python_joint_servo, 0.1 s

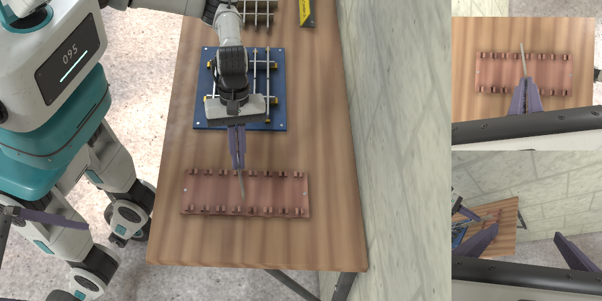R joints -21 47 66 136 -82 87 14, 360 -360 1076, 72 43 -55, 24 -89 -38, 128. L joints 67 31 -63 102 -108 89 5, 491 66 915, 16 -27 -95, -86 -51 0, 4. Torso joints 350. Base. Camera 781 -628 1921, -26 56 -79, 92 40 -2
right.servo_j([-0.369, 0.812, 1.145, 2.380, -1.423, 1.526, 0.238])
right.gripper.move(0.128)
left.servo_j([1.170, 0.543, -1.104, 1.788, -1.893, 1.560, 0.079])
left.gripper.move(0.004)
torso.move(0.350)
base.move(0.000, 0.000, 0.000)

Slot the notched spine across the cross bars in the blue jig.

left.servo_j([1.149, 0.647, -1.068, 1.897, -1.893, 1.584, 0.227])
left.gripper.move(0.000)
